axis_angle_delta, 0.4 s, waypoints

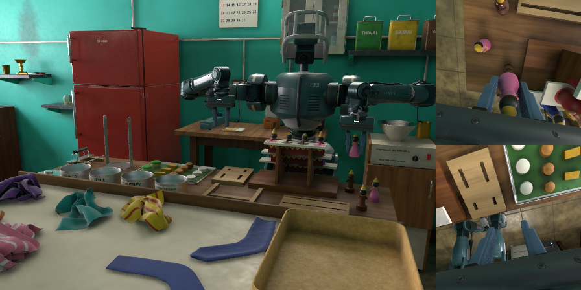R 344 -293 211, 0 0 -100, -1 -100 0, 42. L 446 245 167, 0 1 -100, -9 -100 -1, 34. Base. Camera 1822 228 475, -92 -33 -22, -34 94 1

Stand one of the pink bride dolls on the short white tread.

right position: 0.0 0.0 0.0
left position: 1.9 -7.5 5.8; rotation: -0.06 -0.05 1.00 3.9; gripper: 0.0
base: 0.0 0.0 0.0
